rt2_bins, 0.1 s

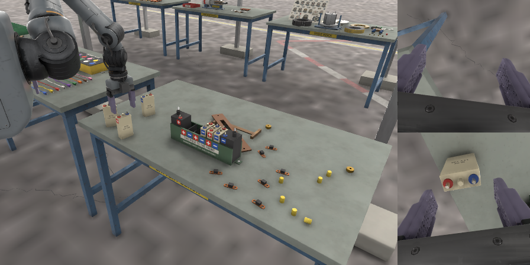R 276 -426 140, 0 0 -100, 31 -95 0, 76. L 578 -51 148, 0 0 -100, 0 100 0, 94. Base. Camera -808 -280 660, 78 -35 -52, -40 -91 1

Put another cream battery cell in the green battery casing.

0 129 129 128 128 128 128 50 128 128 128 128 128 128 0 128 128 128
